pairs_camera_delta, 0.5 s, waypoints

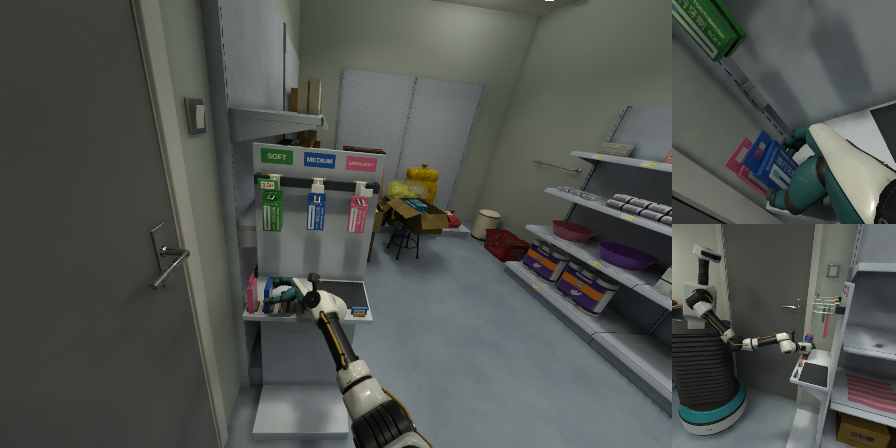R -211 220 770, -98 20 5, -4 -41 91, 50, tips 15 14 124, 24 79 125, 6 79 125, -10 40 58, -21 40 52. Base. Head -35 16. Camera 602, 10 -91 -41

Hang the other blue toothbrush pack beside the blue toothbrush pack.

position x=+26 y=-57 z=-27 rotation rx=-1.4 ry=+11.5 rz=+5.1 grip=-15 thumb thumb_x=+1 thumb_y=+15 thumb_z=-2 index index_x=-1 index_y=-7 index_z=-1 middle middle_x=+0 middle_y=-7 middle_z=-2 ring ring_x=-1 ring_y=+2 ring_z=-2 little little_x=+0 little_y=+2 little_z=-2 | base forward=+0 left=+0 turn_left=+0.0 | head pan=+0.1 tilt=+0.0
